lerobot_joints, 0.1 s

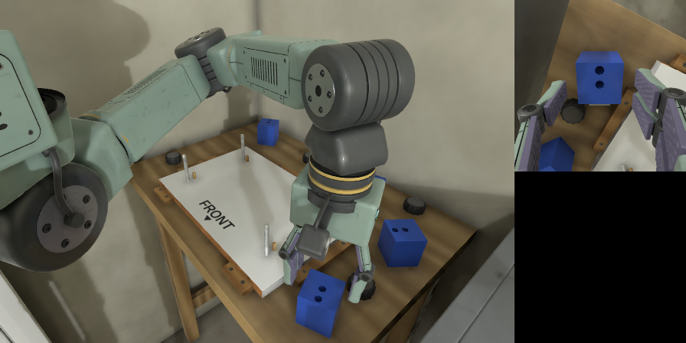R joints -5 99 71 135 70 97 51, 367 -288 85, 0 0 -100, 6 100 0, 68. Torso joints 591. Base. Camera 101 -323 410, 76 36 -54, 42 -91 -2
{"j1.pos": -5.1, "j2.pos": 99.3, "j3.pos": 71.3, "j4.pos": 134.6, "j5.pos": 70.1, "j6.pos": 96.7, "j7.pos": 51.2, "grip.pos": 57, "t1.pos": 591.2, "forward.pos": 0.0, "left.pos": 0.0, "turn_left.pos": 0.0}

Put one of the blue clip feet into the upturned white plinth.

{"j1.pos": -5.2, "j2.pos": 98.9, "j3.pos": 72.3, "j4.pos": 135.0, "j5.pos": 71.2, "j6.pos": 96.1, "j7.pos": 50.9, "grip.pos": 57, "t1.pos": 591.1, "forward.pos": -0.2, "left.pos": -0.1, "turn_left.pos": 0.0}
